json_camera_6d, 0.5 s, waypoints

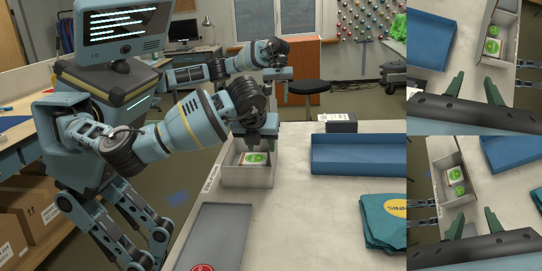R 154 28 902, 29 54 79, 93 5 -37, 45. L 283 -135 1285, -3 99 -14, -96 1 28, 46. Base. Camera 1412, -12 -92 -36
{"right": {"position": [0.154, 0.028, 0.902], "rotation": [0.237, -0.842, 0.484, 0.927, 0.048, -0.371], "gripper": 0.045}, "left": {"position": [0.283, -0.135, 1.285], "rotation": [-0.282, -0.143, -0.949, -0.959, 0.010, 0.284], "gripper": 0.046}, "base": [0.000, 0.000, 0.000]}

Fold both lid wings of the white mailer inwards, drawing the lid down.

{"right": {"position": [0.171, 0.028, 0.899], "rotation": [0.146, -0.849, 0.507, 0.959, -0.004, -0.284], "gripper": 0.045}, "left": {"position": [0.283, -0.135, 1.285], "rotation": [-0.282, -0.144, -0.948, -0.959, 0.010, 0.284], "gripper": 0.046}, "base": [0.000, 0.000, 0.000]}
